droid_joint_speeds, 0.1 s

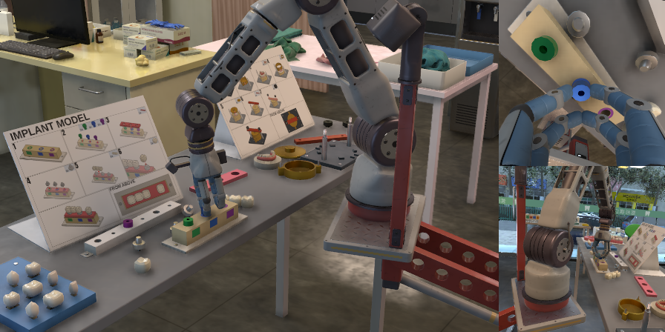R joints -35 23 116 0 49 90, 663 252 67, -12 -9 -99, 56 -83 0, 17, tips 18 -17 146, 18 16 146, -18 5 142, -18 -6 142. Torso joints 369. Base. Camera 82 1785 826, 28 -88 -37, -95 -30 0

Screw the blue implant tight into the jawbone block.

[0.08, -0.03, 0.06, 0.38, -0.13, 1.90, 0.98, 0.000, 0.000, 0.000, 0.000, 0.000, 0.000, 0.000, 0.000, 0.000, 0.000, 0.000, 0.000, 0.000, 0.000, 0.000, 0.00]
